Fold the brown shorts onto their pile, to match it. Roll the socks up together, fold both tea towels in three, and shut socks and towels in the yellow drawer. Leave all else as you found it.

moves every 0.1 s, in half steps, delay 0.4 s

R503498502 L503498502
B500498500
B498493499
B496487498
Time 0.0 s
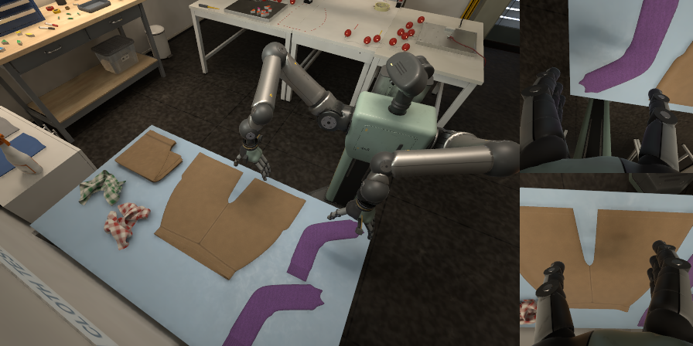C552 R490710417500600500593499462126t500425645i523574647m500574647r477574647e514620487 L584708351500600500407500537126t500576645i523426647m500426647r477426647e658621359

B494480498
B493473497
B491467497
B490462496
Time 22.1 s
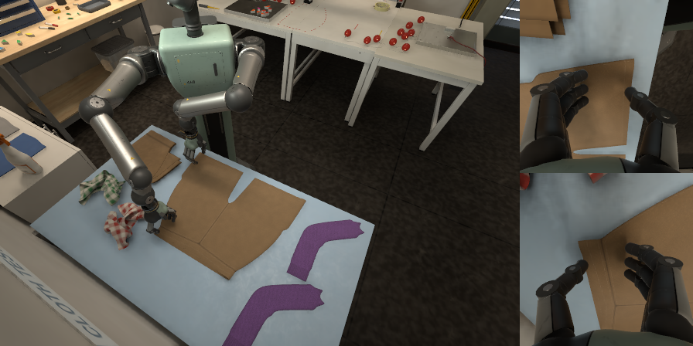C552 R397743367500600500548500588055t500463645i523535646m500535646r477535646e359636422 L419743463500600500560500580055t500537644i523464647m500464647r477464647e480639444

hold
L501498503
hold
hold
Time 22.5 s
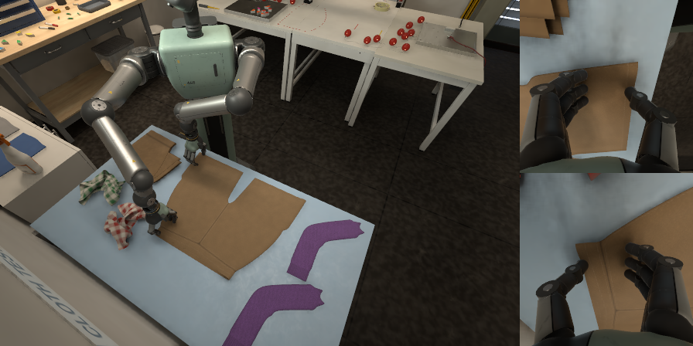C552 R397745367500600500548500588055t500463645i523536646m500536646r477536646e359637422 L419746463500600500559500581055t500537645i523464647m500464647r477464647e480641444

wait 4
R501498503
R501502503 L501502503
R501504503 L501504503
R501504503 L502504501
R501504503 L502504501
R501504503
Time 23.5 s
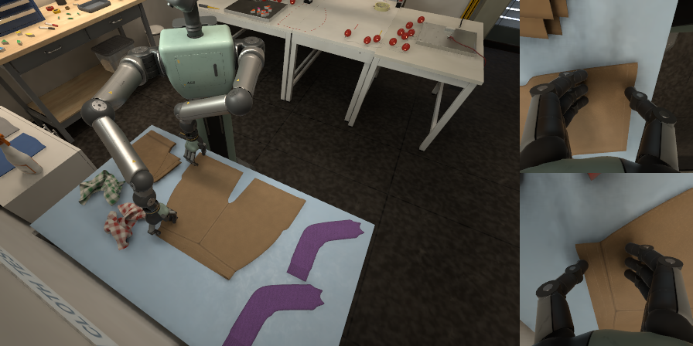C552 R397746367500600500548500588055t500463645i523536646m500536646r477536646e359637422 L419746463500600500559500581055t500537645i523464647m500464647r477464647e480641444

R501504503 L501504503
R501504503
R501504503 L503504502
R502502501 L502504501
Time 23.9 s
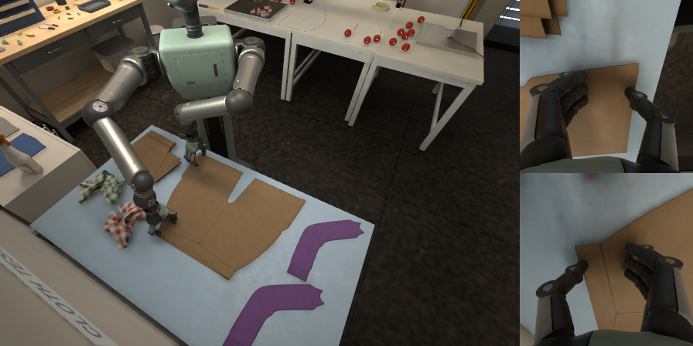C552 R396747367500600500548500588055t500463645i523536646m500536646r477536646e360638422 L418747463500600500559500581055t500537645i523464647m500464647r477464647e480642444

R502502501 L502504501
R501504503 L502502501
L502502501
Rt500499500
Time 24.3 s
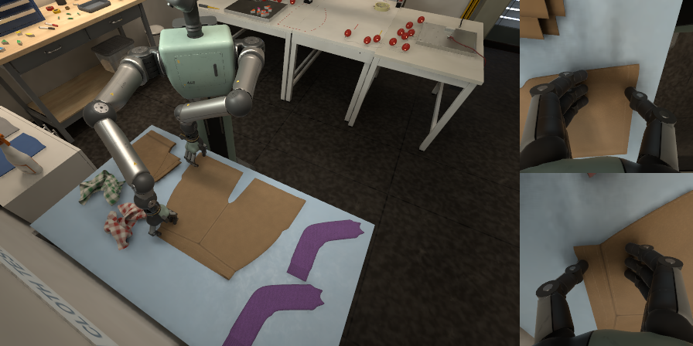C552 R397748367500600500548500588055t500463645i523536646m500536646r477536646e360639422 L419748463500600500559500581055t500537645i523464647m500464647r477464647e479643444

hold
L501498503
hold
R501502503 L501500503
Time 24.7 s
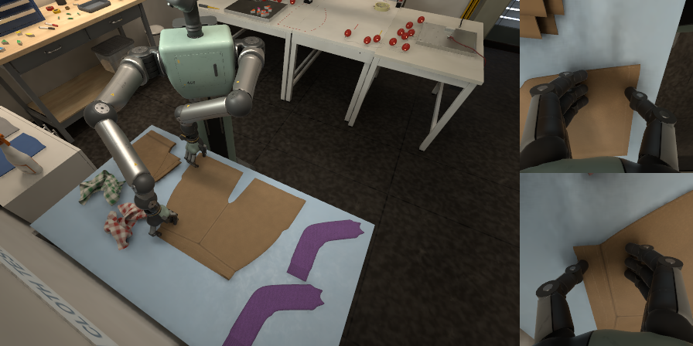C552 R397749367500600500548500588055t500463645i523535646m500535646r477535646e360640422 L419749463500600500559500581055t500537645i523464647m500464647r477464647e479643444

L502502501
L502504501
R501504503 Lt500500499
hold
L501504503
Ri500501501m500501501r500501501
hold
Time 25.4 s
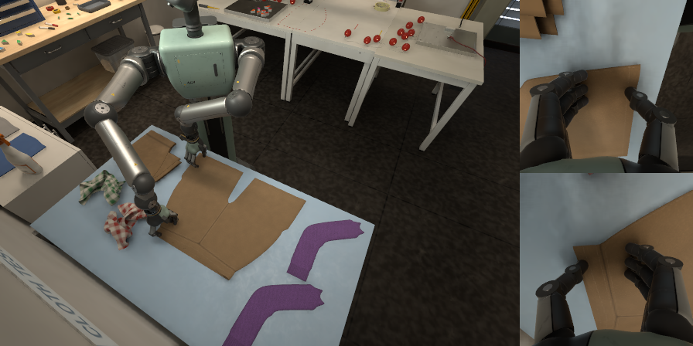C552 R397749366500600500548500588055t500463645i523535646m500535646r477535646e361640422 L419749463500600500559500581055t500538645i523464647m500465646r477465646e479643444

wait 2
R501506505t500503500i500496500m500496500r500496500 L502502501t500497500i500503500m500503500r500503500
R503504507t500505500i500495500m500495500r500495500 L500504500t500495500i500505500m500505500r500505500
R504504509i500495500m500495500r500495500 L499504497
R504504509t500505500i500494500m500495500r500495500 L499502497t500495500i500505500m500505500r500505500
R502504508t500505500i500494500m500494500r500495500 L498504496t500495500i500505500m500504500r500504500
R502504508t500505500i500494500m500495500r500495500 L498504496i500505500m500504500r500504500
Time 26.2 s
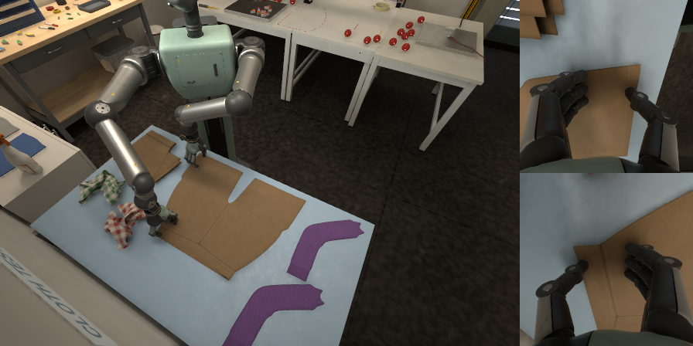C552 R397749367500600500548500588053t500463645i523534647m500534647r477534647e361640422 L418749463500600499559501581054t500537644i523466647m500465646r477465646e479643444

R505504508t500505500i500494500m500495500r500495500 L499502497t500496500i500505500m500504500r500504500
R505504508t500505500i500494500m500494500r500495500 L498502496t500496500i500505500m500504500r500504500
R502504508t500505500i500494500m500495500r500495500 L498504496t500496500i500505500m500504500r500504500
R502504508t500505500i500494500m500495500r500495500 L497504498t500496500i500505500m500504500r500504500
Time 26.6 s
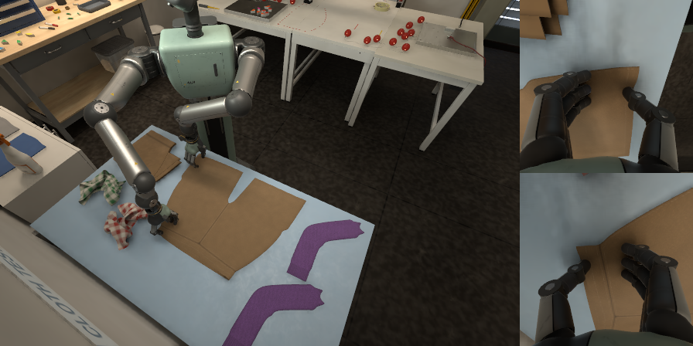C552 R397749368500600500548500588043t500468645i523529647m500529647r477529647e360640422 L418749462500600500559500581045t500533645i523471647m500471646r477470646e479643444

R502504508t500505500i500494500m500494500r500495500 L497504498t500496500i500505500m500504501r500504501
R504504509t500505500i500494500r500495500 L498504496t500496500i500505500
R505504508t500505500i500494500m500495500r500495500 L498504496t500496500i500505500m500504500r500504500
R503504507t500505500i500494500m500494500r500495500 L497504498t500496500i500505500m500504500r500504500
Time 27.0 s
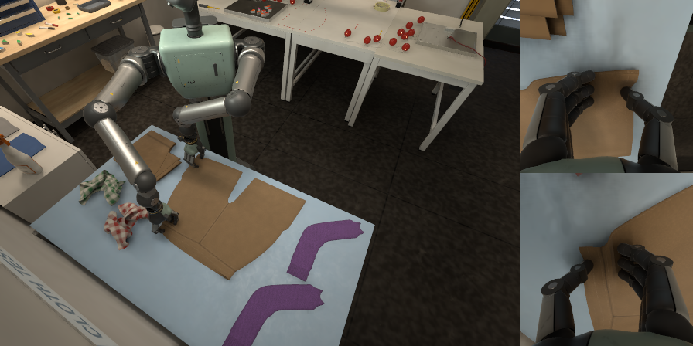C552 R398749369500600500548500588032t500473645i523523647m500523647r477523647e359639422 L417749461500600500559500581036t500530645i523477647m500476646r477475646e478643444

R502504508t500506500i500494500r500495500 L497502498t500496500i500505500m500504500r500504500
R502504508t500506500i500494500m500494500r500495500 L498504496t500496501i500505500m500504501r500504501
R504504509t500506500i500493500m500494500r500495500 L498504496t500496501i500505500m500504501r500504501
R504504509t500506500i500493500m500494500r500495500 Lt500496500i500505500m500504500r500504500
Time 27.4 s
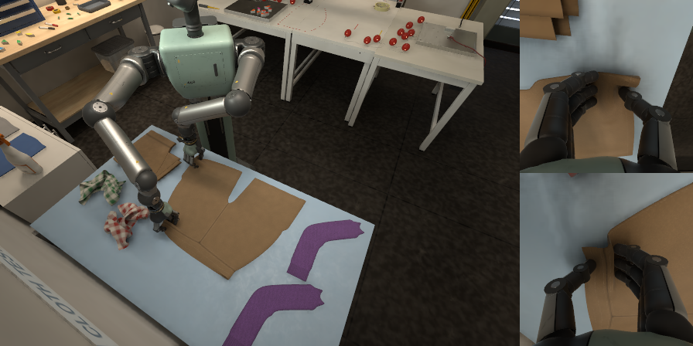C552 R399749370500600500548500588024t500476645i523518647m500518647r477519647e359639422 L416749460500600500559500581029t500527645i523481647m500480646r477480646e478643444

R502504508t500507499i500493499m500494499r500495499 L498504496t500495500i500505500m500505500r500505500
R503504507t500507499i500493499m500494499r500495500 L498504496t500494500i500506500m500505500r500505500
R501504505t500507499i500493499m500494500r500495500 L498504499i500506500m500505500r500505500
R501504505i500493499r500495500 L500504500t500495500i500506500m500505500r500505500
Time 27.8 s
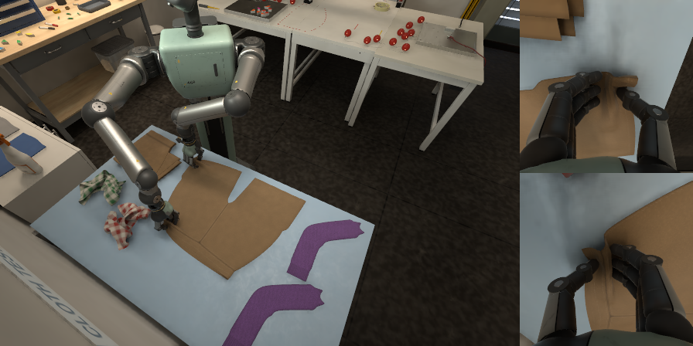C552 R399749372500600500548500588014t500481646i523512647m500513647r477513647e358639422 L415749459500600500559500581021t500523645i523486647m500485647r477485647e477643444

Rt500501500i500493500m500494500r500495500 Lt500494500i500506500m500505500r500505500
Ri500494499m500493499r500494500 Li500506500m500505500r500505500
Rt500501499m500497499r500494500 Lt500494500i500506500m500506500r500506500
R499504502t500504498m500497498r500498499 Lt500499499i500505499m500506499r500506499
